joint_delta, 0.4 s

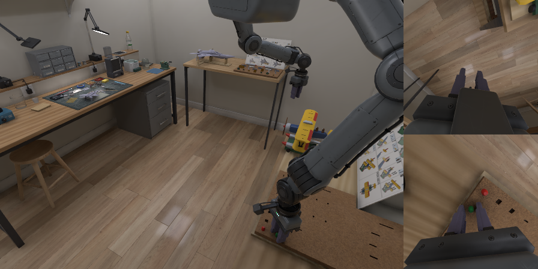R joints -7 59 -104 79 21 -20 99, -91 -431 862, 0 0 -100, 15 99 0, 26. L joints 24 5 -10 55 -36 -76 -45, 533 199 990, 0 0 -100, -100 -5 0, 26. Torso joints 758. Base. Camera -507 -730 1534, 35 76 -55, 91 -41 1

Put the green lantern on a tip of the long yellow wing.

R500500500500500499500474 B500500500
